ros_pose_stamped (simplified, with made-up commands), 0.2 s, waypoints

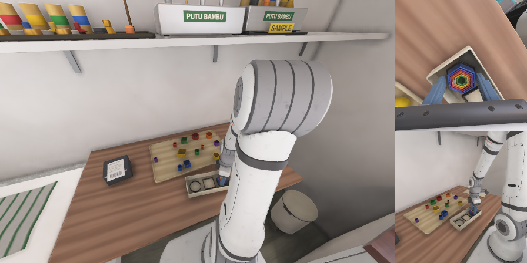R 323 -133 37, 0 1 -100, -80 60 0, 58. Base. Camera 5 121 645, 74 -27 -62, -34 -94 0
pose: {position: {x: 0.3232, y: -0.1331, z: 0.0374}, orientation: {x: -0.447, y: 0.894, z: 0.003, w: 0.002}}
gripper: {position: 0.0575}
base: {forward: 0.0000, left: 0.0000, turn_left: 0.000}

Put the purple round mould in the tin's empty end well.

pose: {position: {x: 0.3232, y: -0.1331, z: 0.0674}, orientation: {x: -0.447, y: 0.894, z: 0.002, w: 0.002}}
base: {forward: 0.0003, left: 0.0001, turn_left: -0.001}
